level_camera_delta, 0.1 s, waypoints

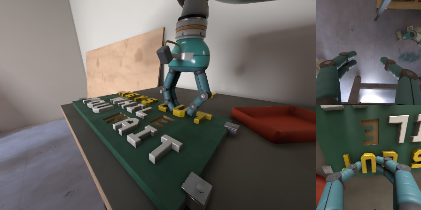R 64 97 251, -1 100 3, -71 -2 71, 29, tips 0 -22 145, 12 23 146, -12 24 146. L -547 -21 268, 0 100 0, 70 0 -71, 56, tips 0 37 145, 12 -35 147, -12 -36 146. Base. Camera 131, 0 34 94, 100 0 0

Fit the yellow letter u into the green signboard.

R500504499500501500485t500512497i500488497m500490497 L500499501500500500499t500500500i500499500m500500500 B500500500
